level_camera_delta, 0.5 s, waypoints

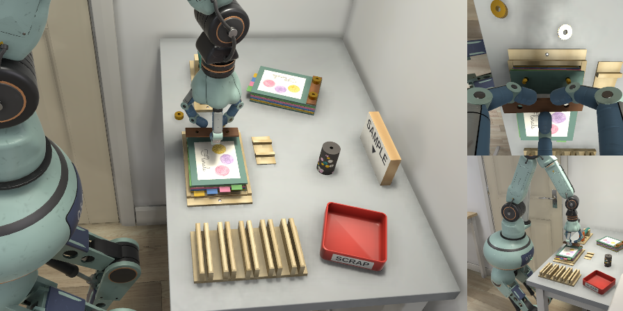R 10 699 748, -1 100 0, 92 1 -39, 24, tips 0 -20 131, 15 7 131, -20 12 133. Base. Camera 1558, 5 72 70, 100 -7 0

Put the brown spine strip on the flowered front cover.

R500504509497500497485t500501499i497500499m506496497 B500500500
